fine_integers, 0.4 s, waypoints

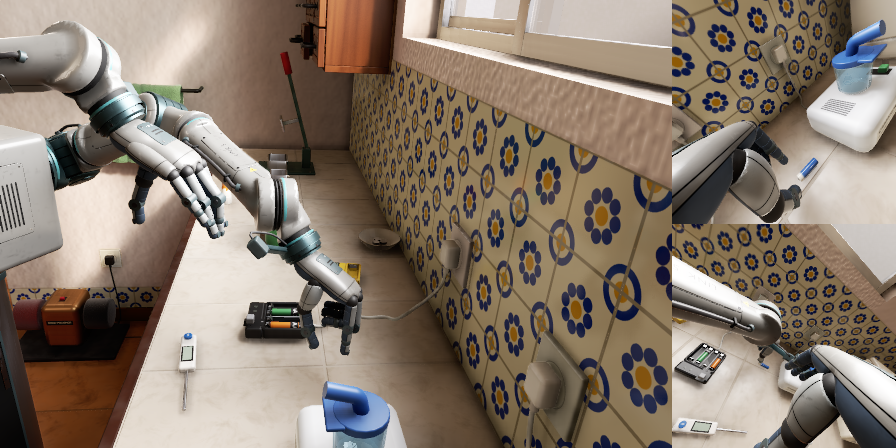R 590 0 271, 0 0 -100, 94 34 0, 93, tips 15 -10 122, 21 103 119, 4 105 123, -13 105 119, -28 101 98. L 772 99 82, 5 -20 -98, -97 -25 0, 15, tips 15 -24 122, 15 -71 123, 7 -37 87, -9 -32 79, -18 -32 70. Camera 1059 -454 538, -42 82 -39, 88 48 5
59026,-39,27131,17971,25752,11,9310,1482,-972,12204,2128,10338,11906,393,10506,12291,-1256,10536,11947,-2838,10149,9843,77196,9933,8246,23797,-18400,2489,1502,1527,-2397,12162,1544,-7107,12320,657,-3690,8729,-905,-3172,7850,-1818,-3210,7009

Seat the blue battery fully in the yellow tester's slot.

59022,-45,27125,17969,25756,18,9310,1481,-970,12204,2128,10337,11907,393,10506,12291,-1256,10535,11947,-2838,10148,9843,80080,8385,3021,25915,-14708,3834,1497,1570,-2410,12143,1540,-7099,12329,660,-3684,8715,-914,-3163,7791,-1777,-3258,6999
